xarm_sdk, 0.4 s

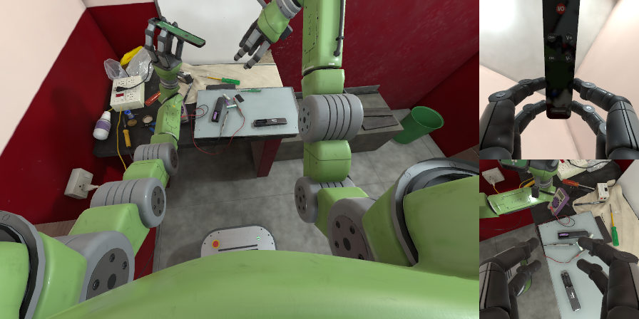R 621 -89 1065, 18 58 -80, 95 -33 -3, 52, tips 18 -34 146, 18 34 146, -18 34 146, -18 -35 147. L 665 132 1129, 4 -26 97, 87 -47 -16, 30, tips 18 23 145, 18 -23 145, -18 -23 145, -18 23 145. Camera 99 -8 1387, 46 -6 -89, -12 -99 0
right.set_servo_cartesian([621.4, -88.8, 1065.4, -178.1, -37.2, 69.9])
right.set_gripper_position(350)
right.move_thumb(18.4, -34.2, 146.3)
right.move_index(18.4, 33.8, 146.2)
right.move_middle(-18.4, 33.9, 146.4)
right.move_ring(-18.4, -34.7, 146.6)
left.set_servo_cartesian([664.8, 131.9, 1129.0, -9.2, 11.9, -120.6])
left.set_gripper_position(201)
left.move_thumb(18.4, 22.7, 145.2)
left.move_index(18.4, -23.1, 145.2)
left.move_middle(-18.4, -22.9, 145.0)
left.move_ring(-18.4, 23.0, 145.1)

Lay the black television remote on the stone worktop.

right.set_servo_cartesian([626.4, -22.2, 1135.5, -173.0, -49.4, 60.5])
right.set_gripper_position(349)
right.move_thumb(18.4, -34.4, 146.4)
right.move_index(18.4, 33.9, 146.2)
right.move_middle(-18.4, 33.6, 146.3)
right.move_ring(-18.4, -35.3, 146.6)
left.set_servo_cartesian([664.5, 132.2, 1129.1, -9.3, 11.9, -120.5])
left.set_gripper_position(101)
left.move_thumb(18.4, -11.1, 127.7)
left.move_index(18.4, 23.1, 116.8)
left.move_middle(-18.4, 23.3, 116.7)
left.move_ring(-18.4, -22.9, 117.2)
